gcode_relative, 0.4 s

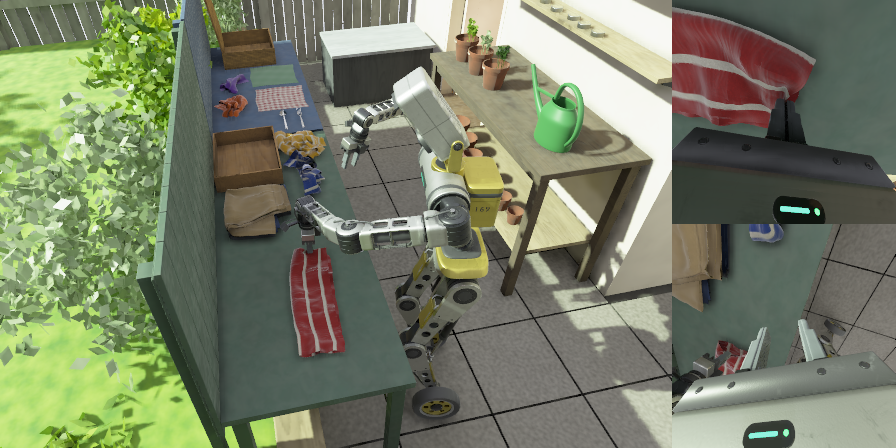R 350 -330 1030, 26 0 -97, -74 -64 -20, 40. L 498 -31 854, 0 1 -100, 7 -100 -1, 2. Base. Camera 336 1245 2112, 4 -75 -66, -100 -2 -3

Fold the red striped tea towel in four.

T2 G91 G1 X-0.2 Y-0.2 Z2.5 A-0.2 B0.0 C0.0 S0.7
